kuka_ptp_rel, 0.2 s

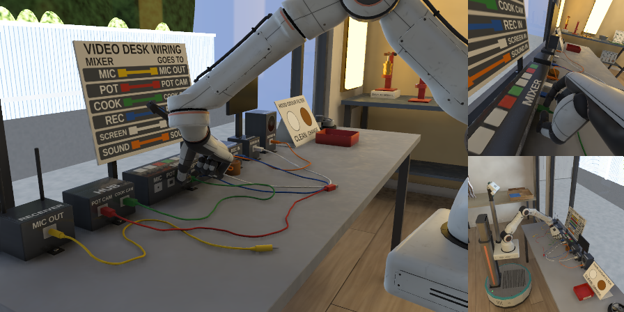R joints -25 38 91 -76 69 132, 740 121 32, 42 0 -91, 12 -99 6, 2, tips 26 49 154, 28 80 157, 9 64 89, -14 61 80, -31 59 72. Torso joints 394. Base. Camera -49 827 372, 65 -72 -25, -74 -67 0

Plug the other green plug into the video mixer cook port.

PTP_REL {A1 0.04, A2 0.31, A3 -0.53, A4 0.06, A5 0.11, A6 -0.27}
GRIP(0.0)
